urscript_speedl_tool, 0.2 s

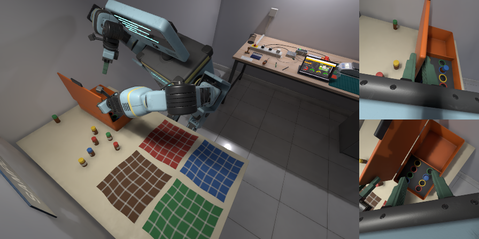R -370 489 786, -41 91 -8, -20 -1 98, 51. L -366 590 624, -72 50 49, 55 -3 84, 14. Base. Camera 831, 4 74 67, 100 -6 0

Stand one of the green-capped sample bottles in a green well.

speedl(in_tool([0.030, -0.027, 0.001, 0.00, 0.00, 0.00]), a=5) # right
rq_move(138) # right
speedl(in_tool([0.000, 0.027, 0.001, 0.09, 0.02, 0.15]), a=5) # left
rq_move(223) # left
set_base([0.000, 0.000, 0.00])
